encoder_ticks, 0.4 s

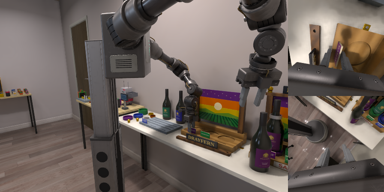R joints 111 48 -125 105 -52 22 -127, 506 -293 391, -4 34 -94, 99 10 0, 40. L joints 57 37 -109 92 -52 -30 96, 400 282 56, 3 3 -100, 70 72 5, 30. Torso joints 912. Base. Camera 215 -918 542, -12 97 -19, 99 11 -4
3315,2593,627,3244,1451,2294,601,40,2700,2466,813,3100,1461,1708,3145,30,912,0,0,2048

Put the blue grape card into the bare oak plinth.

3315,2594,627,3245,1451,2293,602,40,2726,2477,804,3141,1439,1706,3178,30,913,0,0,2048
